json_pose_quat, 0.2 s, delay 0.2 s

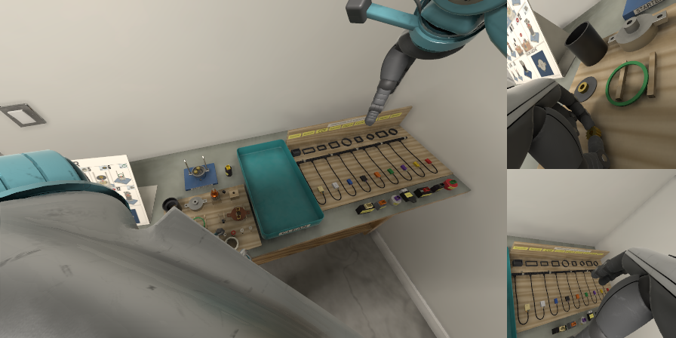R 458 22 577, 0 0 -100, 100 0 0, 96, tips 15 -12 123, 21 106 124, 4 106 125. L 132 362 9, 0 4 -100, 4 -100 -4, 3, tips 18 -33 106, 19 -59 108, 7 -44 65. Base. Camera 76 41 781, 51 33 -79, 55 -84 0
{"right": {"position": [0.458, 0.022, 0.577], "rotation": [0.000, -0.707, -0.707, 0.000], "gripper": 0.096, "thumb": [0.015, -0.012, 0.123], "index": [0.021, 0.106, 0.124], "middle": [0.004, 0.106, 0.125]}, "left": {"position": [0.132, 0.362, 0.009], "rotation": [0.018, -1.000, -0.018, 0.001], "gripper": 0.003, "thumb": [0.018, -0.033, 0.106], "index": [0.019, -0.059, 0.108], "middle": [0.007, -0.044, 0.065]}, "base": [0.000, 0.000, 0.000]}

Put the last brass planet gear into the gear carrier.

{"left": {"position": [0.184, 0.399, 0.046], "rotation": [0.019, -0.996, 0.088, -0.001], "gripper": 0.000, "thumb": [0.017, -0.034, 0.105], "index": [0.019, -0.054, 0.106], "middle": [0.007, -0.045, 0.065]}}
